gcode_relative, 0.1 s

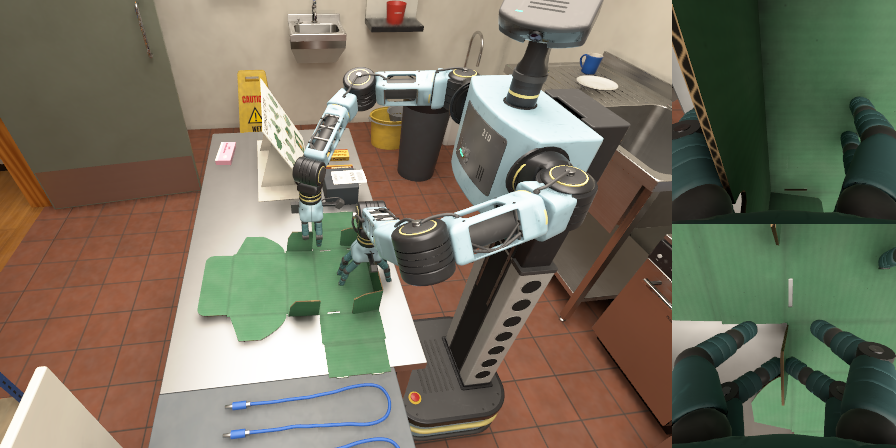R 492 -95 61, -1 0 -100, 2 100 0, 46, tips 18 -31 131, 19 31 131, -19 7 126, -19 -7 126. L 356 30 14, 0 0 -100, 100 -2 0, 112, tips 19 66 131, 19 -65 131, -19 -66 131, -19 66 131. Base. Camera 548 727 834, -11 -74 -66, -99 13 2

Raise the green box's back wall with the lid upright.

T1 G91 G1 X-10.5 Y1.2 Z-0.7 A0.0 B0.0 C0.0 S46.3
T2 G91 G1 X0.0 Y0.0 Z0.0 A0.0 B0.0 C0.0 S99.5
